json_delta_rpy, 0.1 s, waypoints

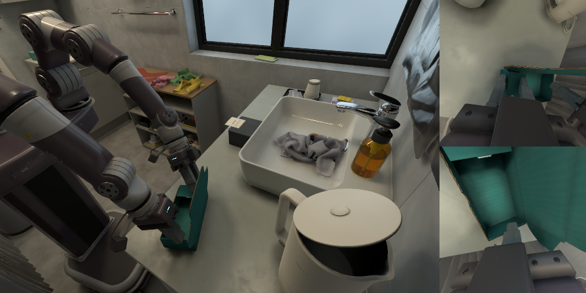R 603 -100 61, 40 3 -92, 91 11 40, 0. L 585 62 62, 49 -36 -79, 7 -89 45, 31. Base. Camera 816 -295 559, -28 71 -64, 95 31 -7

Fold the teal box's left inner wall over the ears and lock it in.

{"right": {"position": {"x": -1.7, "y": 0.3, "z": -9.8}, "rotation": {"roll": 0.0, "pitch": 0.8, "yaw": 0.1}}, "left": {"position": {"x": 1.5, "y": -2.7, "z": -2.3}, "rotation": {"roll": 10.9, "pitch": 1.2, "yaw": -6.4}, "grip": 0.29}}
